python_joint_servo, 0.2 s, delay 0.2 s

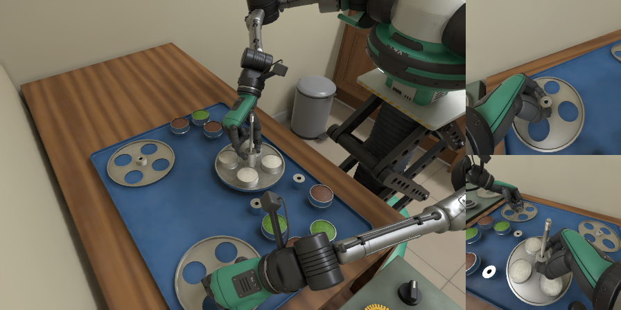R joints 80 46 -84 108 58 -45 70, 530 -10 893, -10 49 -87, 98 17 -1, 13, tips 15 28 124, 15 66 125, 7 45 63, -10 43 56, -22 42 51. L joints 72 33 -60 47 89 -46 8, 718 216 843, -2 -51 -86, -100 1 1, 13, tips 15 -27 125, 15 -67 126, 6 -43 74, -10 -40 66, -22 -39 60. Torso joints 228. Camera 814 461 1410, -32 -64 -69, -89 45 -1
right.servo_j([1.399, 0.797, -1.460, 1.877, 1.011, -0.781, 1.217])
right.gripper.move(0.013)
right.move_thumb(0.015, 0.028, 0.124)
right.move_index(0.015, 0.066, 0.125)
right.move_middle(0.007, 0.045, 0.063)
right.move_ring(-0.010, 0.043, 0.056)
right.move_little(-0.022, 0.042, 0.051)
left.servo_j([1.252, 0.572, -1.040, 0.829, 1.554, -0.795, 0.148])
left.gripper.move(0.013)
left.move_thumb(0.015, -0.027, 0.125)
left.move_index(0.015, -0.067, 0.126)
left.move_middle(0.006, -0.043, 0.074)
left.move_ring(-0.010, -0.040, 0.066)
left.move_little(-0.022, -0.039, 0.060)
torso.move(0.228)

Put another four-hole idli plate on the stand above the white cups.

right.servo_j([1.400, 0.797, -1.460, 1.877, 1.012, -0.782, 1.216])
right.gripper.move(0.018)
right.move_thumb(0.015, 0.023, 0.124)
right.move_index(0.015, 0.070, 0.125)
right.move_middle(0.007, 0.044, 0.063)
right.move_ring(-0.010, 0.041, 0.056)
left.servo_j([1.252, 0.574, -1.041, 0.833, 1.552, -0.795, 0.151])
left.gripper.move(0.000)
left.move_thumb(0.016, -0.041, 0.120)
left.move_index(0.018, -0.052, 0.121)
left.move_middle(0.006, -0.043, 0.071)
left.move_ring(-0.010, -0.040, 0.063)
left.move_little(-0.021, -0.039, 0.057)
